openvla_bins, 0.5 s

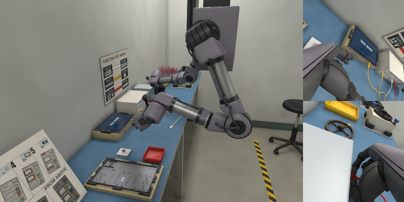R 50 -54 1860, -14 91 40, 53 -27 80, 0, tips 15 35 108, 22 56 109, 5 45 65, -12 43 57, -28 40 52. L -34 70 1107, 24 -12 96, 80 -53 -27, 96, tips 15 12 123, 26 -105 124, 5 -106 125, -16 -106 122, -40 -102 103. Base. Camera 1440, -3 -94 -35

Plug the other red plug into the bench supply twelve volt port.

126 127 128 128 128 128 0 128 128 128 128 127 128 128 128 128 128 128 128 128 128 128 128 128 128 128 128 128 255 128 128 128 128 128 128 128 128 128 128 128 128 128 128 128 128 128 128
